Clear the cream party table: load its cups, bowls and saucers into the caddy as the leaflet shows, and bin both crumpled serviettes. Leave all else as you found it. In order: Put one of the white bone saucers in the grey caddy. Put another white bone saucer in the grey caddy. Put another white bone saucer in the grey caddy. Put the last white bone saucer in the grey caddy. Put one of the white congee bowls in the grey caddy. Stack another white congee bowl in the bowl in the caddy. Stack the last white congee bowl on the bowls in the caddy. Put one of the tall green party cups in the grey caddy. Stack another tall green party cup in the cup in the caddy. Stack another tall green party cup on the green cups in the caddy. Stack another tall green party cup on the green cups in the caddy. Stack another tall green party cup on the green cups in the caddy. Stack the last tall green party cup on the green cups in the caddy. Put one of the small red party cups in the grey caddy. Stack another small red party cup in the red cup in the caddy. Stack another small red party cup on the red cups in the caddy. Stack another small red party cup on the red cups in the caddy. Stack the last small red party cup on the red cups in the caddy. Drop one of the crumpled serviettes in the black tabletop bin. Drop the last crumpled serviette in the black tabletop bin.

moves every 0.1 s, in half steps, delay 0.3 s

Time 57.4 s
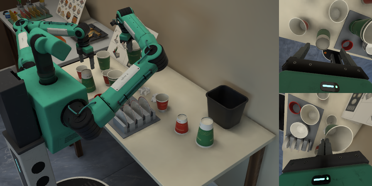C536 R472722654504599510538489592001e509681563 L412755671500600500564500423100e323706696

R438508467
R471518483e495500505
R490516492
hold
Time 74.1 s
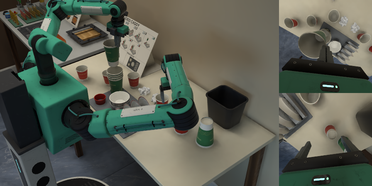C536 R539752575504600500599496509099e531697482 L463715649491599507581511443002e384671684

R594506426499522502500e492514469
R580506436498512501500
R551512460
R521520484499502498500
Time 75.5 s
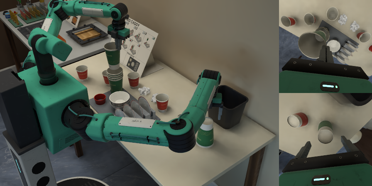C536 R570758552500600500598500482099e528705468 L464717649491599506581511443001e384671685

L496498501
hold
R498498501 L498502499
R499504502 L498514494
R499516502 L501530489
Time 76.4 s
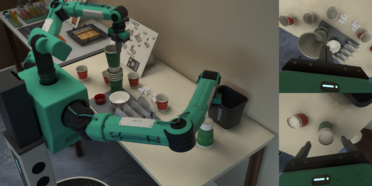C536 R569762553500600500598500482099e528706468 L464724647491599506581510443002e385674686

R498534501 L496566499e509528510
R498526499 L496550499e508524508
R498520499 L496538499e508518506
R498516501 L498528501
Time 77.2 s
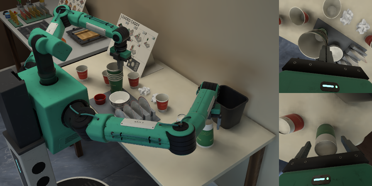C536 R570775553500600500598500482099e529710469 L464749647491599505582510443001e388684690

R496498501
hold
hold
R498498499500500500497
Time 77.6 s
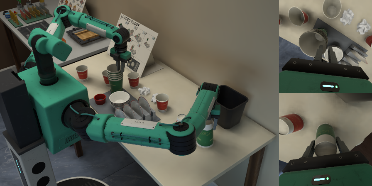C536 R570776553500600500598500482065e529710469 L464749647491599505581510443018e388684690

hold
hold
hold
hold
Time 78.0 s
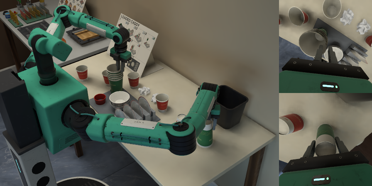C536 R570776553500600500598500482062e529710469 L464749647491599505581510443018e388684690

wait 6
R498490501 L498484499
R498488501 L498482499
hold
hold
R498494501 L498490501
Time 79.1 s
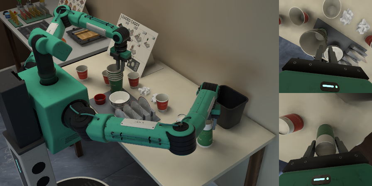C536 R570775553500600500598500482062e529710469 L464747647491600505581510443018e388684690

R498488501 L501478498498500499500
R496472499 L517456487489502490500
R494454502502500501500 L535438474476502479504
R491434506508504506500 L546434463460502465500
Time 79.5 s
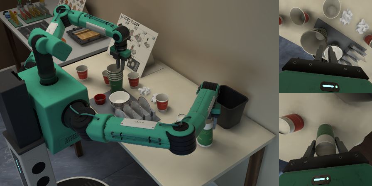C536 R570774553500600500598500482062e529710469 L464745647492600504581509443018e388683690

R484420510514510515500 L550438460447504454508e462546530
R467410525528518528500 L550442460441504449500e458562536
R452404539540526541500 L551438460438502446505e463574534
R436412550544528550500 L551436460440502445500e471582530
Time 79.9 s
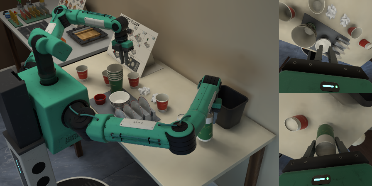C536 R568761554495600506598507479062e528708467 L474732639514596477578475443025e383688693

R426420557546528556500 L550434460440502443500e480590526
R417428563545526561500 L548432461440502443500e491596521
R414434566541524562500 L547430465442500443500e507600513
R412436566539522564500 L545430468447500448500
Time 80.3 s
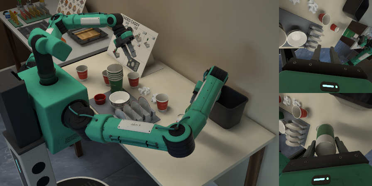C536 R556742565466585540583547469062e526709463 L485718631546565439557426464030e376704700

R413436564538518567500 L541434469458498457500
R415434563537514571500e501526496 L535452468472498472500
R419434560534510568500e505522505 L526476473
R418436559530506558500e506516509 L512492482495500495500
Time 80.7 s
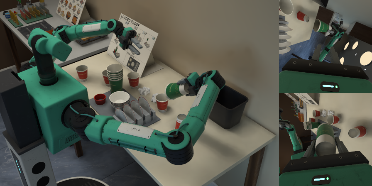C536 R538728579443547567546586478062e525714460 L495703624561518423525403497030e380722701

R421442556522504546500 L502498493
R441460542513502526500 L496500501500500500500
R460476527507500511500
R480488511
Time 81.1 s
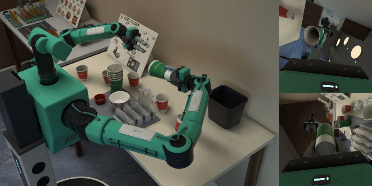C536 R522715592436505576505600497062e526717461 L499701620563510423520402503030e385725700

R492496502
hold
hold
hold
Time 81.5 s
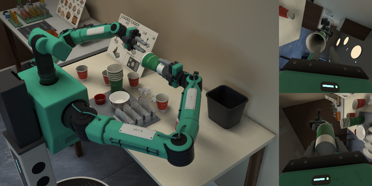C536 R517712595435500576500600500062e527718463 L499700620562511423520402503030e385724700

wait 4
L496500486
L497502472500498500500
L509502463500496500500
L519504460502494499500
L522504465
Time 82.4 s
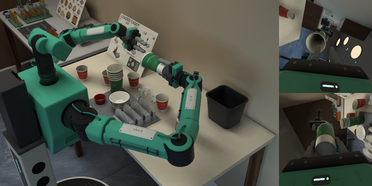C536 R517712596435500576500600500062e527718463 L499701618563511423520402503030e385723700

L520502474
L514500482
L507500488500500500470
hold
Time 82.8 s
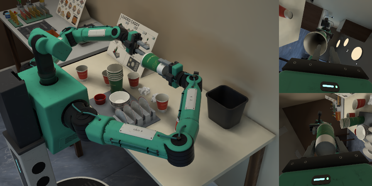C536 R517712595435500576500600500062e527718463 L503702610565511425520402503030e391719698

hold
hold
hold
hold
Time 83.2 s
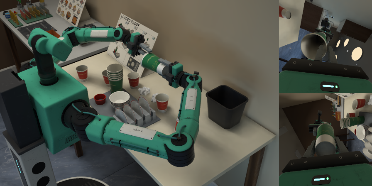C536 R517712595435500576500600500062e527718463 L505702608565511425520402503002e393719697

R498496499500500500535
hold
hold
hold
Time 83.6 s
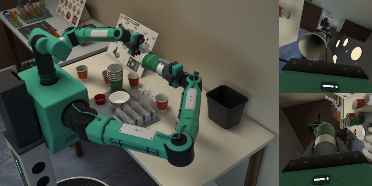C536 R517712595435501576501600500066e527718463 L505702608565511425520402503001e393719697

R498500499 L494498502
R508500490 L485498512e485504506
R519500477 L474496525501500502500e473500509
R530502463 L463486534508500508500
